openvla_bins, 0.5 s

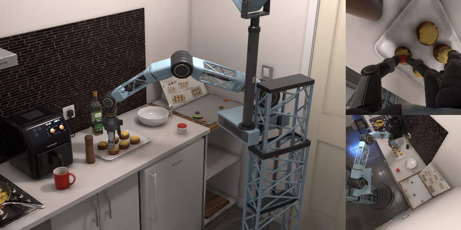R -352 166 2700, -1 91 42, -2 -42 91, 16, tips 0 -22 176, 30 114 166, 0 18 178, -30 114 166. Camera 1354, 0 -91 -42

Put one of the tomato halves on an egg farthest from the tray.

128 128 128 128 126 127 48 128 120 129 128 130 126 128 137 129 128 130 127
